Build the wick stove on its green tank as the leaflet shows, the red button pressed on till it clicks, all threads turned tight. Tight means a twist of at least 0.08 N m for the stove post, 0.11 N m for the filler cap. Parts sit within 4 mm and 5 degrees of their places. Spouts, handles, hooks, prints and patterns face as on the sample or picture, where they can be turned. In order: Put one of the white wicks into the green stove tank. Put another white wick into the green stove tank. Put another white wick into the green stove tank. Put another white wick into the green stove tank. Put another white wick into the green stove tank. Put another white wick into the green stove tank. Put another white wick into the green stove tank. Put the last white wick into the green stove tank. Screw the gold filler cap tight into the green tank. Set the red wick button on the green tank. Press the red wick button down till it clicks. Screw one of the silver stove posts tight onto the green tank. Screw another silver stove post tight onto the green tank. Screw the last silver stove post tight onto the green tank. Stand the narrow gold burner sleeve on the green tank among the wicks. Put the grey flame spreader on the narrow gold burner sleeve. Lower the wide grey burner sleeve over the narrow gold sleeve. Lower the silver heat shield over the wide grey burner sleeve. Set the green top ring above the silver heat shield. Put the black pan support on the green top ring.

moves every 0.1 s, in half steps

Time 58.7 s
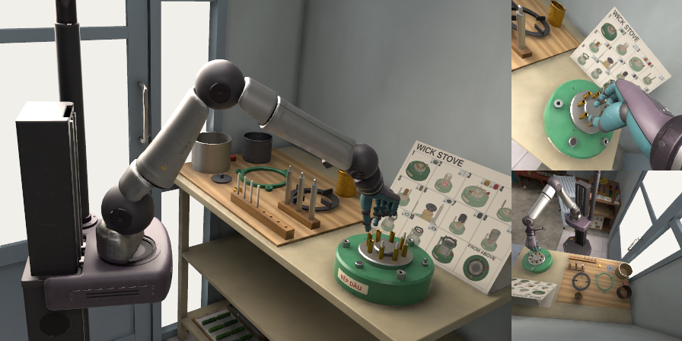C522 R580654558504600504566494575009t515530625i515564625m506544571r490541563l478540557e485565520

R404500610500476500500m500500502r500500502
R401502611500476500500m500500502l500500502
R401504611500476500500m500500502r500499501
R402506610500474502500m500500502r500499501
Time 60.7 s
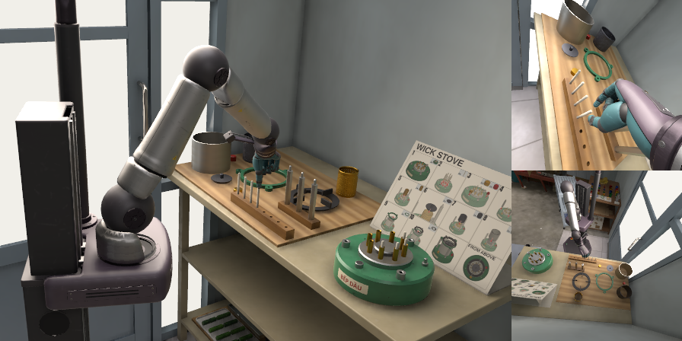C522 R513665636501600505511495599009t515530625i515564625m506544574r490540566l479539560e477563544

Re513508507
R498514498
hold
R498502498
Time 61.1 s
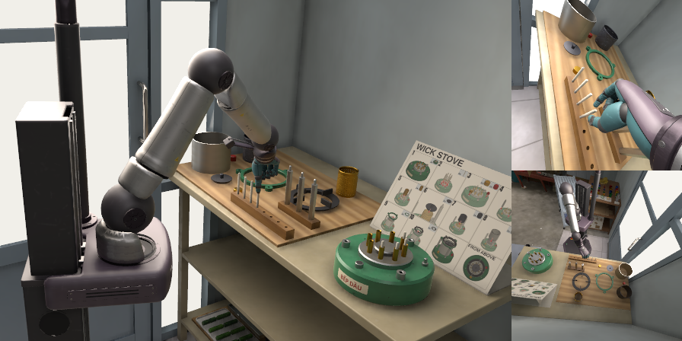C522 R513668637500600505510495599009t515530625i515564625m506544574r490540566l479539560e479565545

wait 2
Rt500506500i500496500
hold
Rt500506500i500496500
Rt500506500i500495500
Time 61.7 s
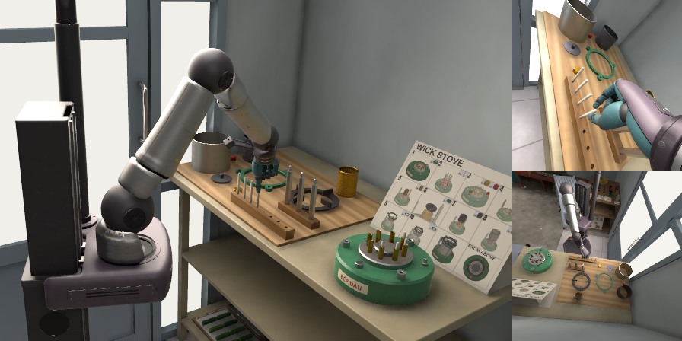C522 R513669637500600505510495599003t515535625i515561625m506544574r490540566l479539560e479565545

Rt500505500i501495500
Rt500505500i501495500
Rt500502499i500498499
Rt500502499m500500499r500500499l500500499
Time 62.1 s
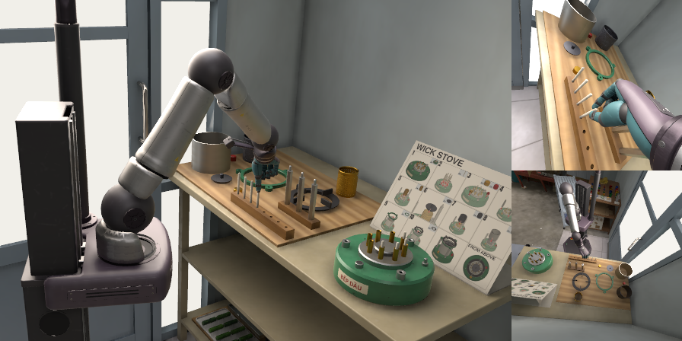C522 R513668637500600505510495599000t515538625i516557626m506544574r490540566l479539560e479565545

Rm500500498
hold
Rr500500499l500500499
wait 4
R499500496
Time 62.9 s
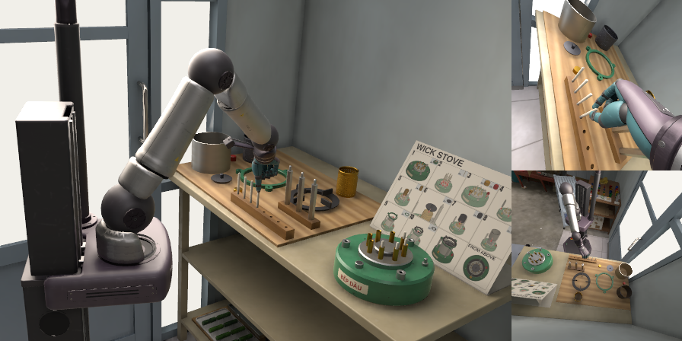C522 R513669637500600505510495599000t515538625i516558625m506544573r490540564l479539558e479565545

hold
hold
hold
R500484498t501504499i501497500m500500499
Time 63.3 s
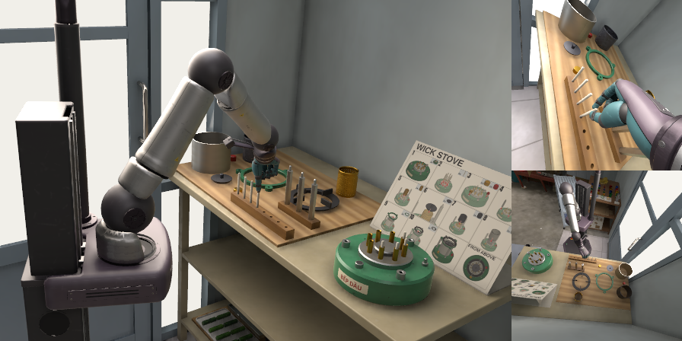C522 R513668636500600505510495599000t515538625i516558625m506544573r490540564l479539558e479565545

R500466498t501508497i501493498m500500498r500501498l500501499
R500444498t502513495i502488496m500500497r500500497l501501497
R503432493500502500500i502487495m500500497
R525430478500508500500m500500497r500500497
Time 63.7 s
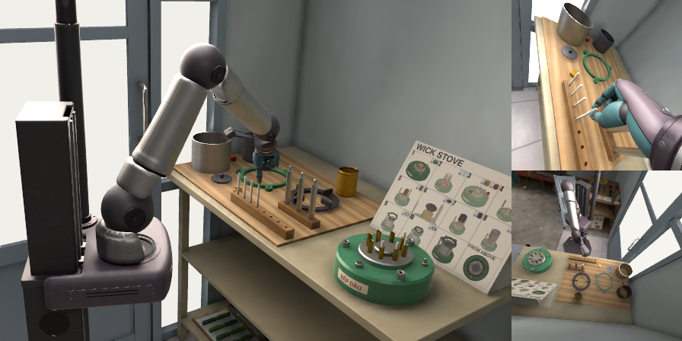C522 R513660636501600506511494599000t515540624i516556625m506544569r490540562l479540555e475562544

R549434458500512500500m500500497r500500497l500500498
R575442437500518500500m500500497l500500498
R594450422500520500500m500500497r500501497l500500498
R604460412500522500500
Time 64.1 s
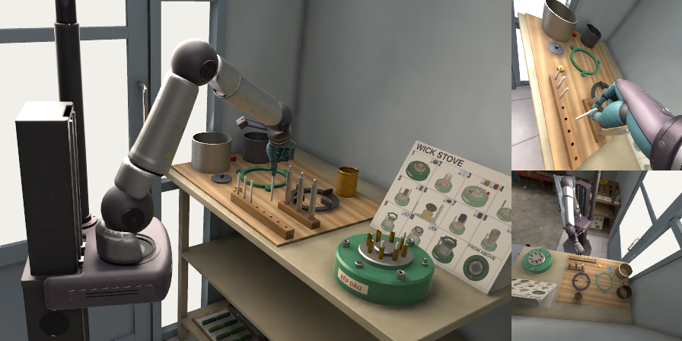C522 R523652629501600505519494598000t515540624i516556625m507544566r491541559l479540553e471559539

R611466409500522500500m500500497l500501498
R614472406500522500500r499501498
R614472406500522500500
R614474406500522500500e517506487
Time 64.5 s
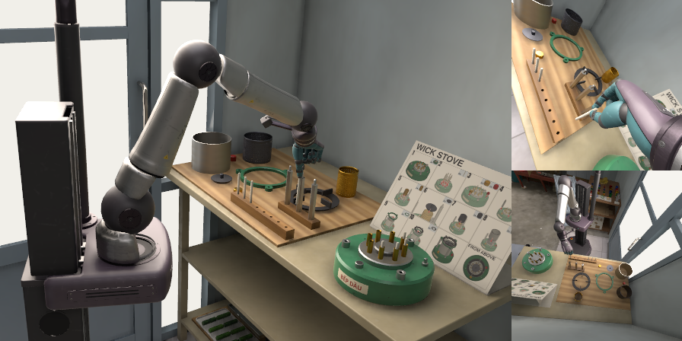C522 R543646613501600505532494595000t515540624i516556625m507544564r490542556l478541552e473559535

R613472408500522500500
R613472408500522498500
R613472408500524498500
R614474406500524498500
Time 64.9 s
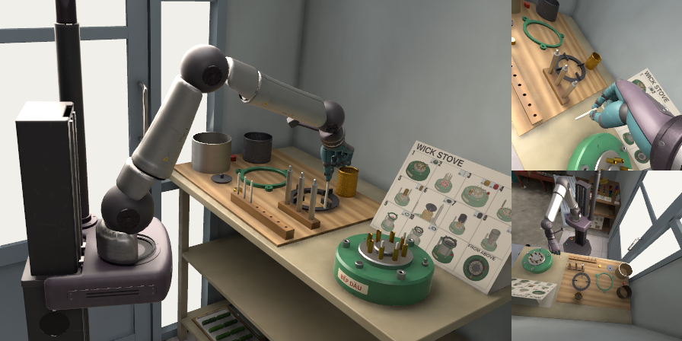C522 R562641598502600505543494590000t515540624i516556625m507544563r490542556l478541551e477561533

R614474406500524500500
R614474406500522500500
R614474406500522500500
R614476406500522500500
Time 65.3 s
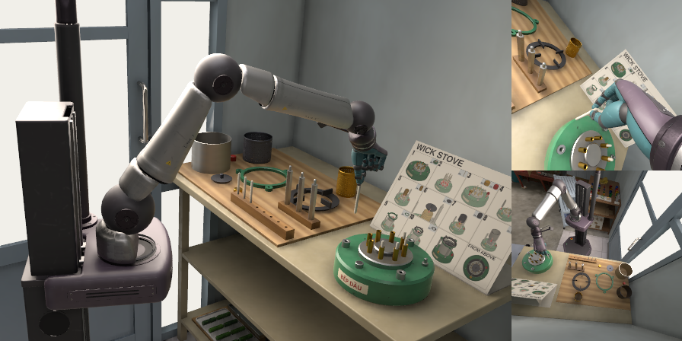C522 R580637584503600505554494584000t515540624i516556625m507544563r490542556l478541551e484565531

R611482407500522500500
R602494416500520498500
R587506427500518498500
R561516448500514498500
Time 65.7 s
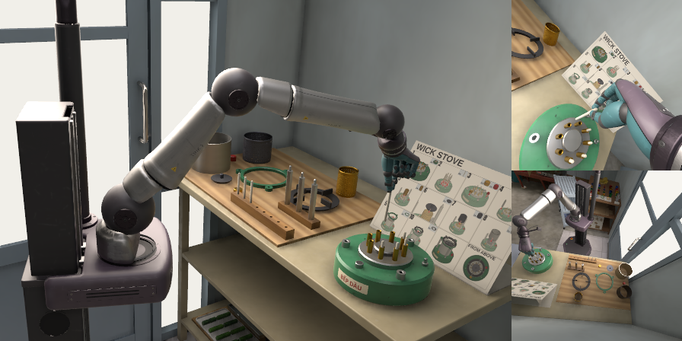C522 R596636571504600505563494578000t515540624i516556625m507544563r490542556l478541551e493571529

R537522468500510500500
R515518485
R505512493
R501508496
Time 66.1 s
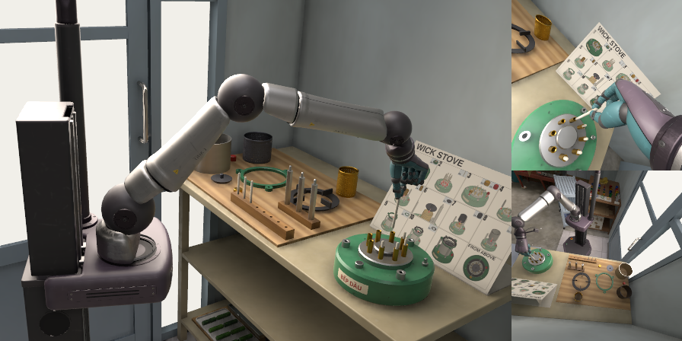C522 R600638568504600505565494575000t515540624i516556625m507544563r490542556l478541551e496574528

R498508498
hold
hold
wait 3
R500502502
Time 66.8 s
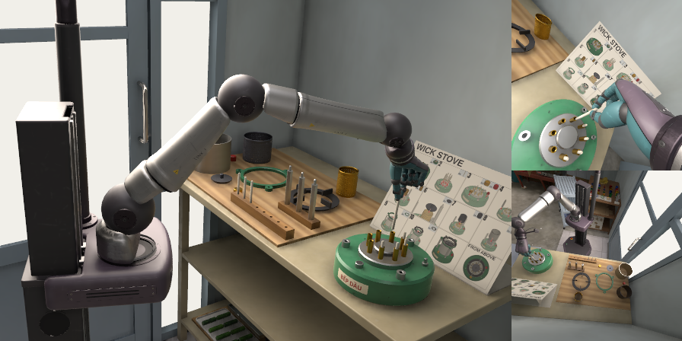C522 R600639568504600505565494575000t515540624i516556625m507544563r490542556l478541551e497574528

R499506504
R499510504
R500516502
R498522500
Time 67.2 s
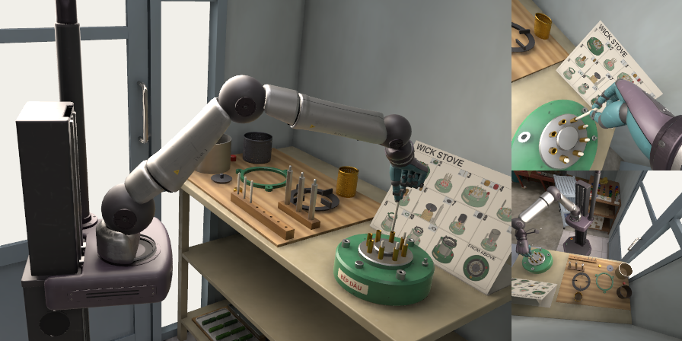C522 R600640569504600505565494575000t515540624i516556625m507544563r490542556l478541551e497574528

R498524500
R498520498
hold
R498506498
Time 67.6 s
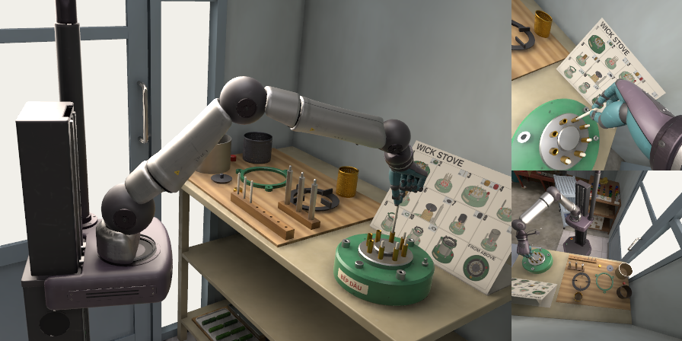C522 R600643569504600505565494575000t515540624i516556625m507544563r490542556l478541551e498575528

hold
hold
R498516498
R496530497
R497548495
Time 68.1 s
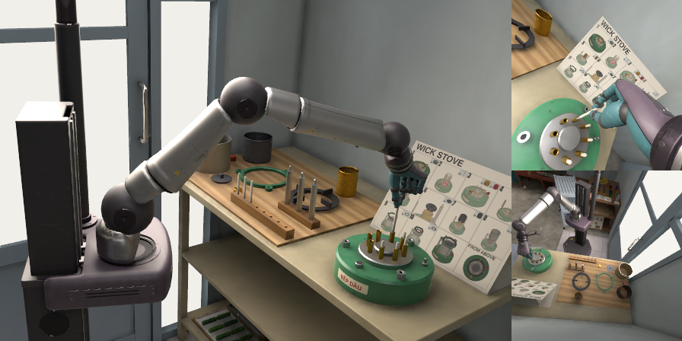C522 R600645569504600505565494575000t515540624i516556625m507544563r490542556l478541551e498575528

R497564495
R497576495
R496582497
R496576499
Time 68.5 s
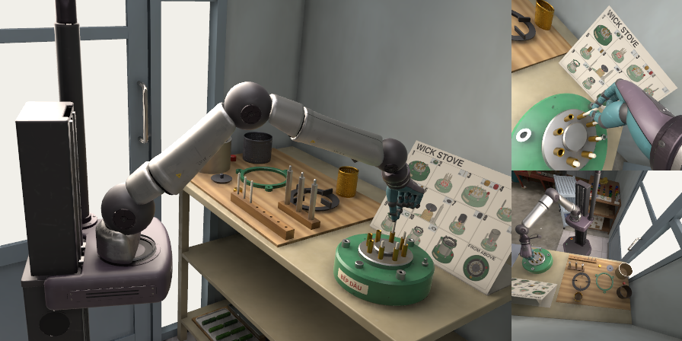C522 R600656569504600505565494575000t515540624i516556625m507544563r490542556l478541551e500577527

R498566500
R498552500
R498538498
R498526500
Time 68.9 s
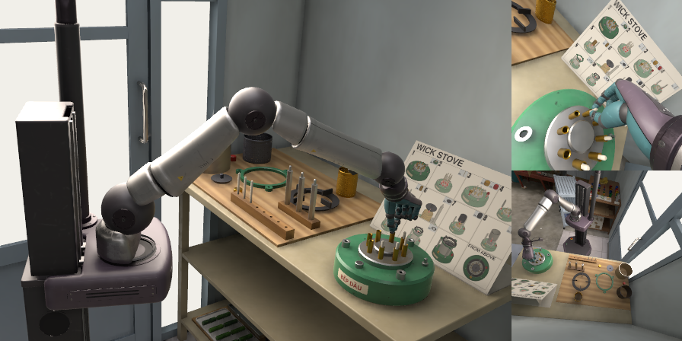C522 R600663568504600505565494575000t515540624i516556625m507544563r490542556l478541551e503580526

hold
hold
R498508500
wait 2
R498506500t501506498i501494498
Rt500501500i500500501
R498504500t500498500i500502500
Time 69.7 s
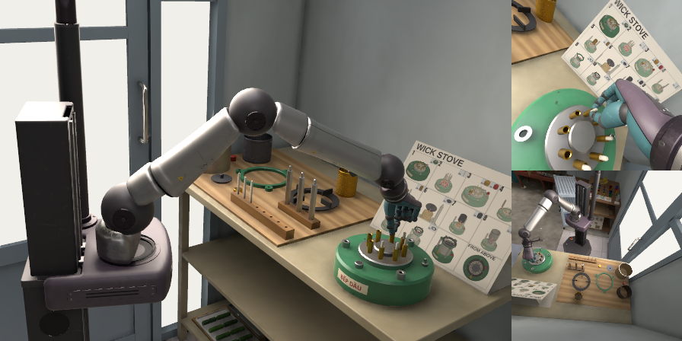C522 R600664568504600505565494575000t515538624i516557626m507544563r490542556l478541551e503580526

R498500500t500496500i499504500
R498486500t500492500i499507499m500500502r500499502l500500502
R496470501t500491500i499508500m500498504r500497503l500499503
R488452508500498498500i499504500m500499507r500499506
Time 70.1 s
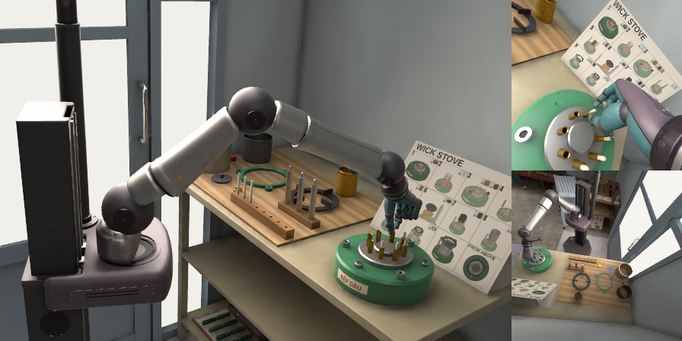C522 R600661569504600505565494575008t515531624i515564625m507543566r490540559l478540554e502580526

R474448517500494500500t500498500m500500504l501499505
R448456539500488500500i500499500m500500503r500500504e462464517
R423466561500484500500m500500502l501499504
R401480579500482500500m500499503r500500502l500500502
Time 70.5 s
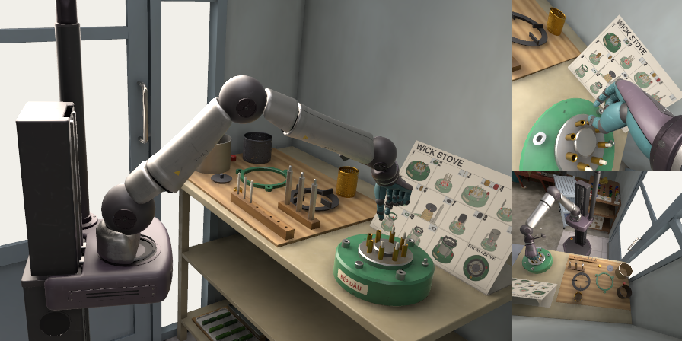C522 R592655575504600505561494579009t515530624i515564625m507543570r490540564l479539558e497574528

R389490589500480500500m500500502r500500502
R385498592500478500500m500500502r500500502l500500501
R382502594500478500500
R380504593500478500500m499501502
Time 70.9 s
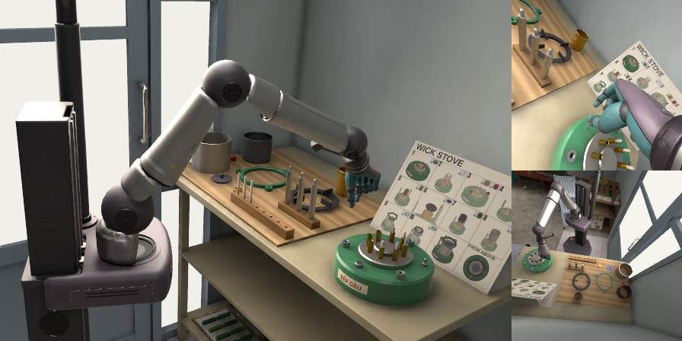C522 R574654590503600505551494586008t515530624i515564625m507542573r490540566l478539559e488568531

R380506593500478500500
R380506593500478500500
R382506594500478500500
R382506594500478500500
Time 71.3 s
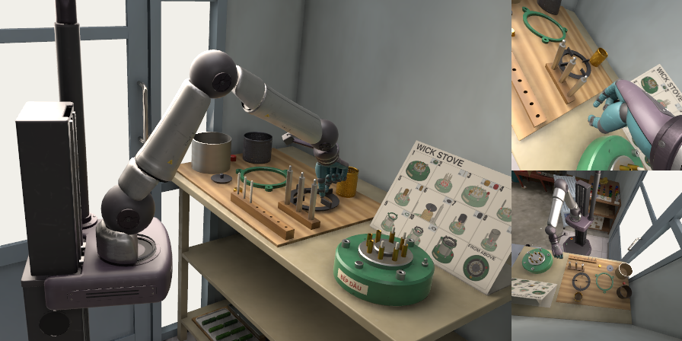C522 R555655605503600505541494591009t515530624i515564625m506543574r490540566l478539560e481563533

R383506592500480500500
R381506591500480500500
R381506591500478500500
R380506593502478502500
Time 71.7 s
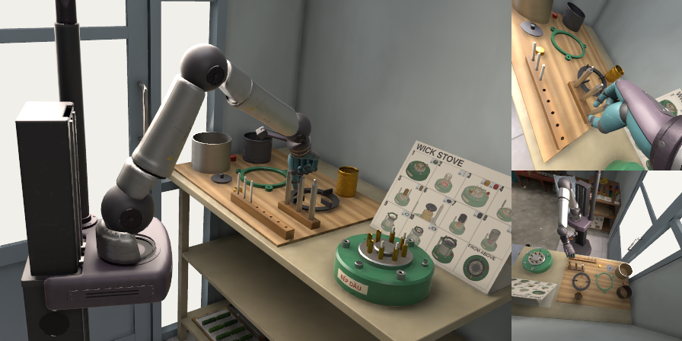C522 R537655620502600505530494595009t515530624i515564625m506543574r490540566l478539560e476561537

R382506594502478502500
R382510594500478500500
R385512590500478500500
R392522583500480500500
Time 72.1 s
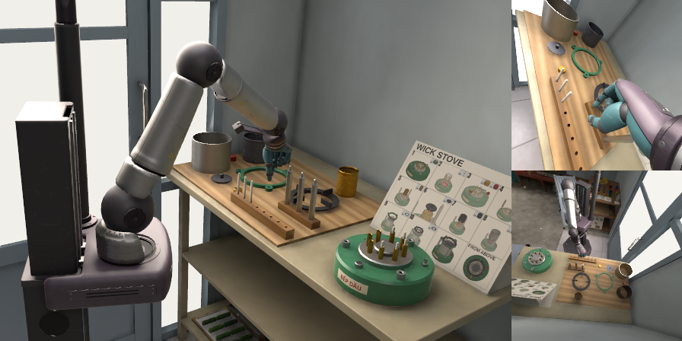C522 R519657635501600505518495598009t515530624i515564625m506543574r490540566l478539560e473561542

R407534572502482500500
R433548550502486500500
R458556529
R479552512
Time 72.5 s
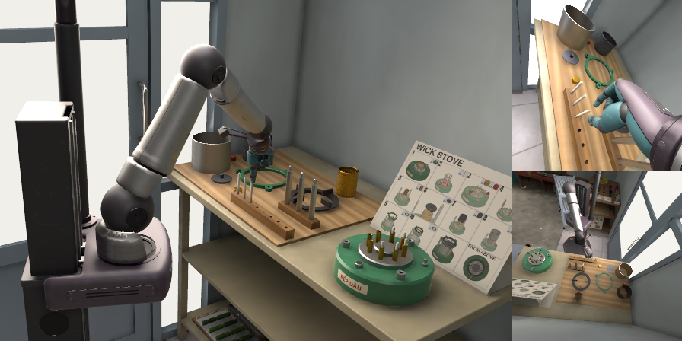C522 R508664643501600506511494599009t515530624i515564625m506543574r490540566l478539560e475563548

R491542502500498500500
R498526500
Re500502508
hold
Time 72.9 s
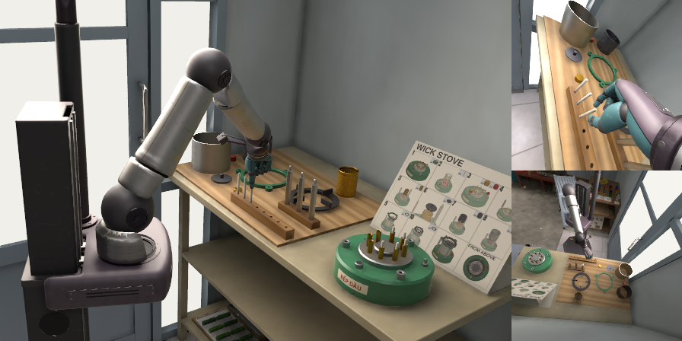C522 R508668644500600506510494599009t515530624i515564625m506543574r490540566l478539560e478565550

R498502498
hold
hold
Rt500504500i500496500
hold
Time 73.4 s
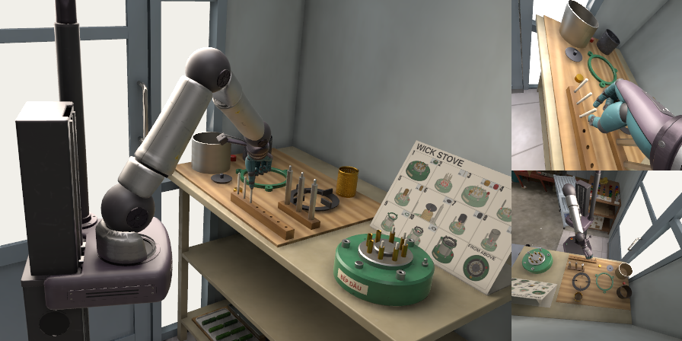C522 R508668644500600506510494599006t515531624i515562625m506543574r490540566l478539560e477565550

Rt500504500i500496500
Rt500504500i500496500
Rt500504500i500496500
Ri501495500
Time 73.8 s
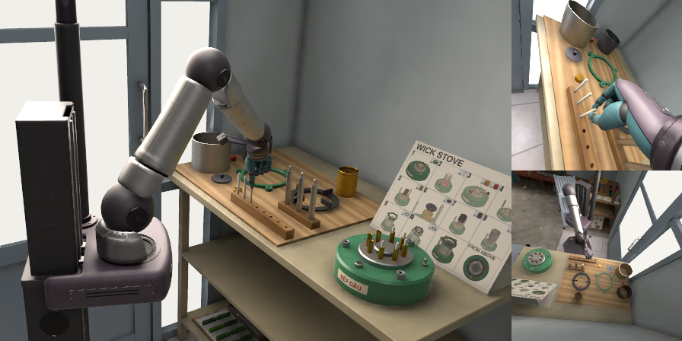C522 R508668644501600506510494599000t515536624i516558625m506543574r490540566l478539560e477565550

Rt500504500i501495500
Rt500501500i500497500
Ri500499499l501500499
Rm500500499r500501499
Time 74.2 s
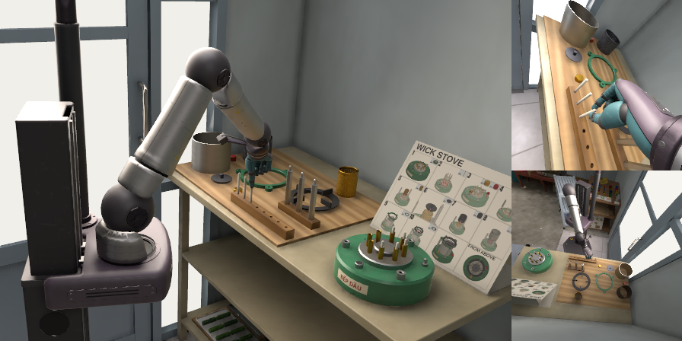C522 R508668644501600506510494599000t515536625i516556626m506543574r490540566l479539559e477565550

hold
Rm500500498l500500499
Rr500500499
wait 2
R498484498t501505498i501496499
R498468498t501510496i501491497m500500497r500501498l500501498
